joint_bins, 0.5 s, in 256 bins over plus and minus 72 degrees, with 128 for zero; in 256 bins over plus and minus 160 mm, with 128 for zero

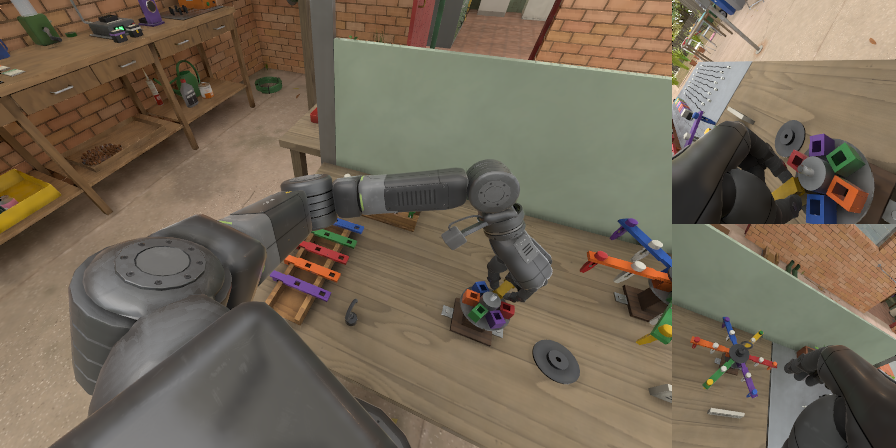R joints 118 53 -61 98 -94 112 -138, 416 -287 510, 0 0 -100, 100 0 0, 96, tips 15 -12 123, 21 106 124, 4 106 125, -13 107 122, -28 104 102. L joints 60 27 -60 95 82 -72 -44, 451 10 108, 13 -3 -99, 14 99 -2, 4, tips 15 -34 124, 16 -60 125, 7 -45 63, -10 -43 56, -22 -42 51. Torso joints 320. Base. Head 45 48. Camera 58 54 588, 45 47 -75, 71 -71 -2

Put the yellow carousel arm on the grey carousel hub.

128 128 128 128 128 128 128 255 128 128 128 128 128 128 128 128 128 128 128 128 128 128 128 133 129 131 132 132 122 132 33 127 138 129 127 118 129 128 128 130 128 128 129 128 129 129 128 128 128 128 128 128
